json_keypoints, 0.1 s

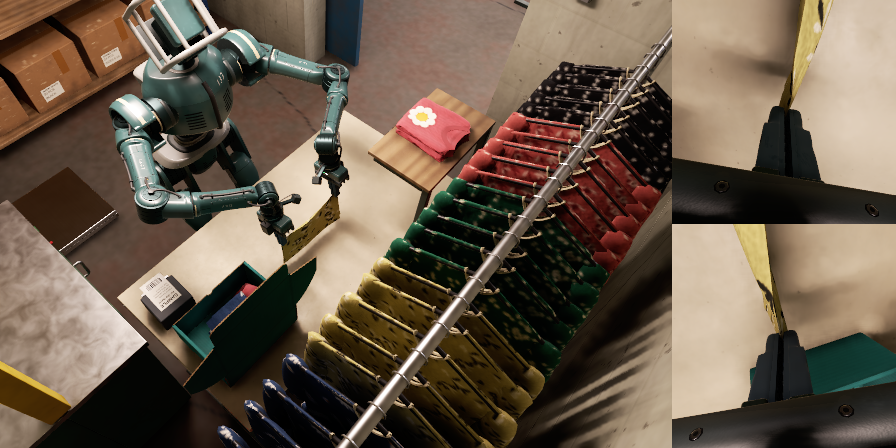R 540 -114 164, 21 0 -98, 98 0 21, 2. L 537 140 164, 21 0 -98, -98 0 -21, 2. Base. Camera 1163 -617 1501, -34 42 -84, 75 66 3
{"right": {"points": [514.5, -114.2, 281.4, 529.2, -114.3, 161.8, 551.0, -114.3, 166.6]}, "left": {"points": [512.5, 139.4, 281.1, 526.3, 139.8, 161.4, 548.1, 139.9, 166.0]}, "base": [0.0, 0.0, 0.000]}

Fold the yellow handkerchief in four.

{"right": {"points": [514.5, -114.2, 281.5, 527.7, -114.3, 161.6, 552.5, -114.3, 167.0]}, "left": {"points": [512.5, 139.4, 280.9, 524.7, 139.8, 160.8, 549.7, 139.9, 166.1]}, "base": [0.1, 0.0, 0.000]}
